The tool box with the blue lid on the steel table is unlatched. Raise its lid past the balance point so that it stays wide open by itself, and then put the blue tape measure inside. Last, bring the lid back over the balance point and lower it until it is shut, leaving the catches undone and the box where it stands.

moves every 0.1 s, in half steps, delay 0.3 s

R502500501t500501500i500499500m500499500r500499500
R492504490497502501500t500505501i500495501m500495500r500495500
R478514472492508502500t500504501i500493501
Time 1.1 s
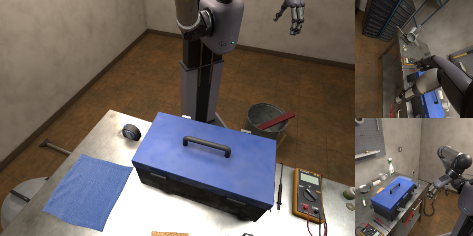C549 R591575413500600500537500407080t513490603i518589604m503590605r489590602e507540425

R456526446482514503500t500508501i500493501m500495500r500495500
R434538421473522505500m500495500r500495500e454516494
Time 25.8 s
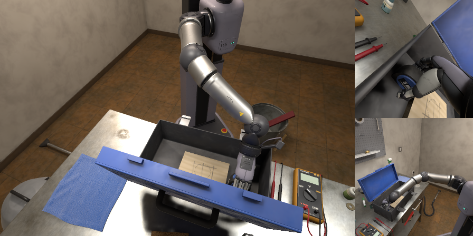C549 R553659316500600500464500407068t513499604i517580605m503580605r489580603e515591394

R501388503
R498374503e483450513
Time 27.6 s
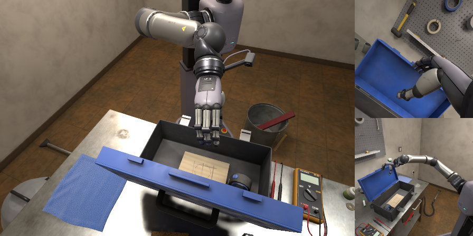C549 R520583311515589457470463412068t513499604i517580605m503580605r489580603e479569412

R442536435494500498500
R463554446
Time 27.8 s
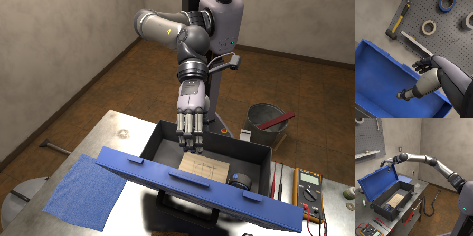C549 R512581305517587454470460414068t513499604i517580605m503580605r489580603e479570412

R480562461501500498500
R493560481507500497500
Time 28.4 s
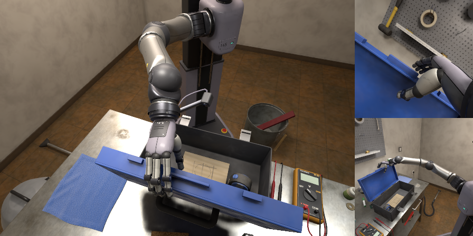C549 R499593290519586452470459414068t513499604i517580605m503580605r489580603e485577405

hold
hold
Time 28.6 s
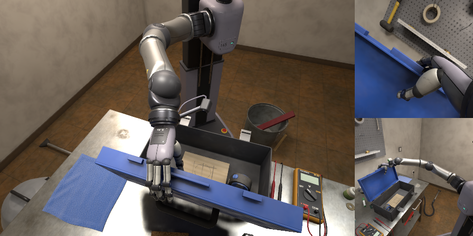C549 R499597290520587455469462413068t513499604i517580605m503580605r489580603e485578404

hold
R507492519
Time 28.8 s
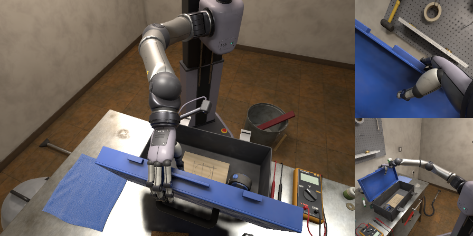C549 R500598291521587455469462413068t513499604i517580605m503580605r489580603e485579405

R512486536
R520478555
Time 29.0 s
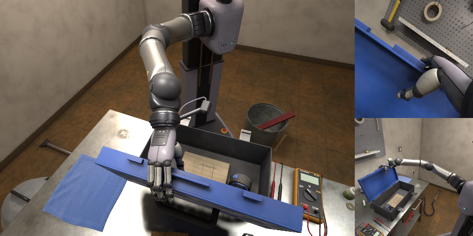C549 R500598291521587455469462413068t513499604i517580605m503580605r489580603e485579405

R524472570
R527472576i501498501e445502541
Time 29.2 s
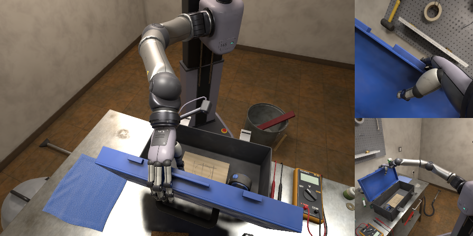C549 R500598291521587455469462413068t513499604i517580605m503580605r489580603e484578405

R528476579i501497501
R527482574501502503500
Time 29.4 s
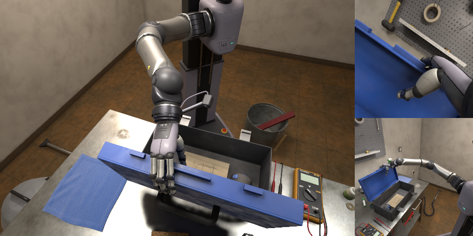C549 R501597295521587455469462413069t513499604i517581605m503580605r489580603e480577408

R527486567501502506500
R526492559497504512500
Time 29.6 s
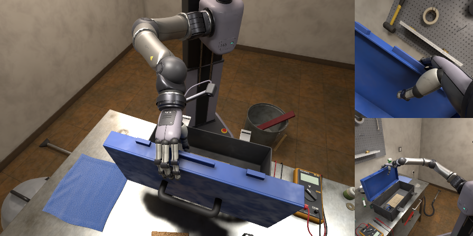C549 R504594302521587455469462413069t513499604i518581605m503580605r489580603e475577412

R524498555493506519500i499500500
R524506555486510526500
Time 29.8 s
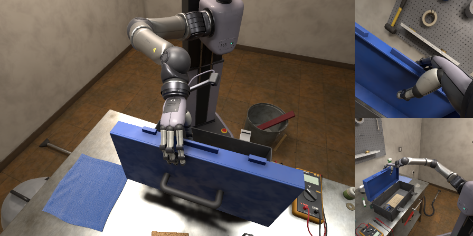C549 R506593309520587455469462413068t513499604i518580606m503580605r489580603e470578415

R526510557481512530500
R529518559477512533500
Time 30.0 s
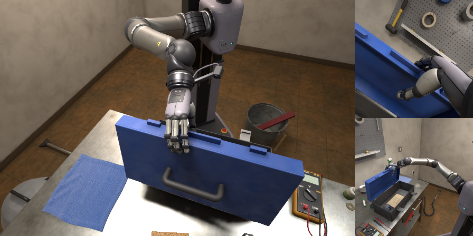C549 R508592314517587454469461414068t513499604i518579606m503580605r489580603e468578418

R530526561477514533500
R532538565481518533500
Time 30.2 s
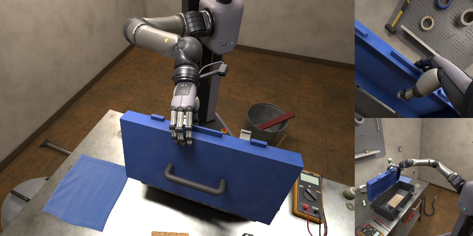C549 R510592319509586451470455416068t513499604i518579606m503580605r489580603e466579419

R533548568486522534500
R532558565490524534500
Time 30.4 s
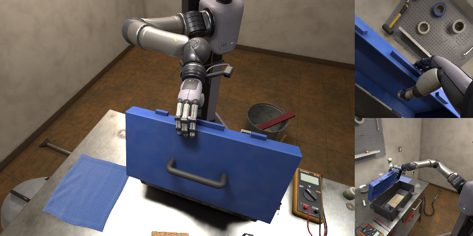C549 R512594324498583444472446421068t513499604i517579606m503580605r489580603e465580420

R531564563490524531500
R528572560486520526500
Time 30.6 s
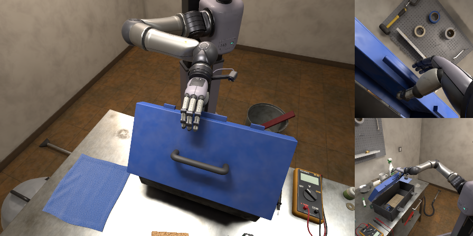C549 R514597330487578439473438426068t513498604i517579606m503580605r489580603e465580420

R526580559484514521500e556474460
R524578555484508514500t500502501e567462462
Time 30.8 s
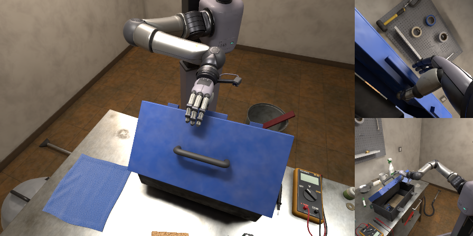C549 R516602336474574438475433431068t513498604i517579606m503580605r489580603e468579418

R521566553483504508500e569458466
R518556547487502506500e564472470
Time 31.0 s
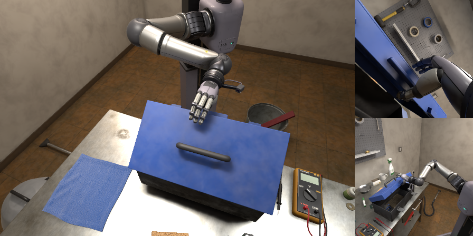C549 R518608341464568437477427435069t513498604i517579606m503580605r489580603e472578414

R513550539e557484474
R508544524t500503500e549490479
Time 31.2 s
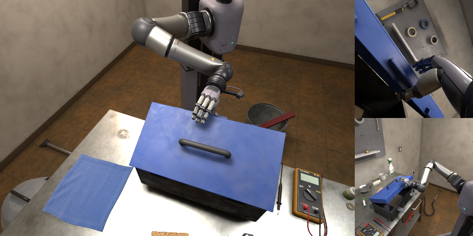C549 R520615346459563434479423440069t513498604i517579606m503580605r489580603e477575411

R503540514t500504500e544490483
R503530507e532494487
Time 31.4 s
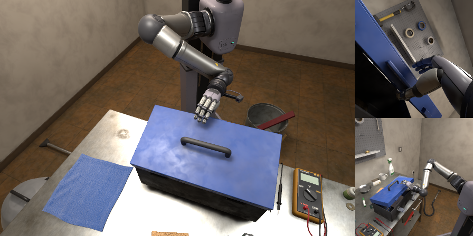C549 R522620350458559431480420444069t513497605i517579606m503580605r489580603e483572408

R502520504t499503500e524496492
R502512504t499503500e518494495
